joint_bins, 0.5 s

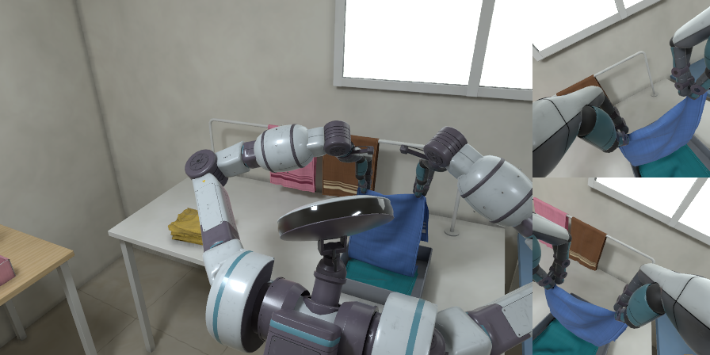R joints 128 45 -53 118 74 -101 65, 675 -116 1182, 6 16 -98, 100 5 7, 0, tips 21 50 153, 30 64 155, 6 63 154. L joints 147 45 -79 118 80 -86 75, 674 58 1165, 6 -16 -99, -100 4 -7, 0, tips 22 -46 154, 30 -64 155, 6 -63 155. Torso joints 292. Base. Camera -554 -242 1816, 78 43 -44, 46 -88 -4

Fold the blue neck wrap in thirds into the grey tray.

118 137 130 151 129 129 141 1 128 128 128 128 128 128 128 128 128 122 134 128 150 124 126 143 0 128 128 128 128 128 128 128 128 128 128 128 128 128
